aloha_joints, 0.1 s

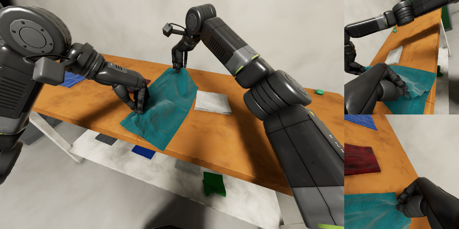R joints 113 17 -68 47 70 -78 15, 744 -139 982, 0 0 -100, 97 24 0, 0, tips 15 40 125, 21 54 126, 2 49 126, -12 47 122, -27 49 109. L joints 93 26 -41 103 91 -92 -3, 478 30 983, 2 -10 -99, -23 97 -10, 0, tips 12 -41 125, 22 -49 125, 3 -52 126, -13 -46 122, -27 -49 109. Torso joints 136. Head -10 30. Camera 206 -15 1212, 71 -15 -69, -16 -99 4
[1.616, 0.446, -0.720, 1.797, 1.597, -1.605, -0.055, 0.00, 0.012, -0.041, 0.125, 0.022, -0.049, 0.125, 0.003, -0.052, 0.126, -0.013, -0.046, 0.122, -0.027, -0.049, 0.109, 1.977, 0.291, -1.189, 0.819, 1.217, -1.365, 0.258, 0.00, 0.015, 0.040, 0.125, 0.021, 0.054, 0.126, 0.002, 0.049, 0.126, -0.012, 0.047, 0.122, -0.027, 0.049, 0.109, 0.136, -0.171, 0.519]

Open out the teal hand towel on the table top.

[1.609, 0.450, -0.733, 1.782, 1.587, -1.610, -0.069, 0.00, 0.019, -0.078, 0.108, 0.019, -0.031, 0.117, 0.005, -0.041, 0.121, -0.013, -0.046, 0.122, -0.028, -0.050, 0.109, 1.963, 0.268, -1.191, 0.783, 1.209, -1.341, 0.246, 0.00, 0.019, 0.076, 0.107, 0.019, 0.033, 0.117, 0.005, 0.038, 0.120, -0.012, 0.047, 0.122, -0.027, 0.048, 0.109, 0.136, -0.173, 0.519]
